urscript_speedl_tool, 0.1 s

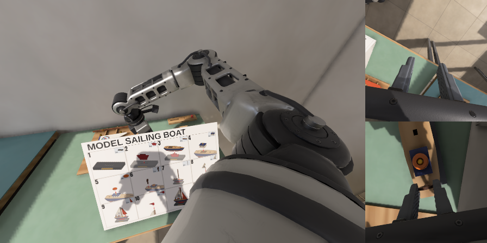R -142 409 397, 28 94 19, 53 1 -85, 23. L -403 180 -124, 0 100 0, -85 0 -53, 38. Base. Head -54 39. Camera 1352, 0 63 78, 100 0 0

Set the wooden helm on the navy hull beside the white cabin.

speedl(in_tool([0.009, -0.002, -0.001, 0.00, 0.00, 0.00]), a=5) # right
rq_move(255) # right
speedl(in_tool([0.000, 0.000, 0.000, 0.00, 0.00, 0.00]), a=5) # left
rq_move(167) # left
set_base([0.000, 0.000, 0.00])
set_head([0.00, 0.00])
